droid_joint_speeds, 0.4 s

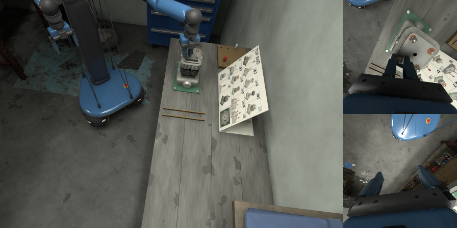R joints 3 -40 143 0 -98 -3, 218 -222 192, 10 0 -99, 0 100 0, 94. L joints 5 35 67 0 -102 -29, 635 264 212, 0 0 -100, 40 92 0, 22. Torso joints 835. Base. Camera 1225 -406 1046, -35 37 -86, 63 78 8

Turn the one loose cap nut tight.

[0.00, 0.00, 0.00, 0.00, 0.00, 0.00, 0.00, 0.00, 0.00, -0.01, 0.00, 0.00, 2.18, 0.77, 0.000, 0.000, 0.000, 0.000]
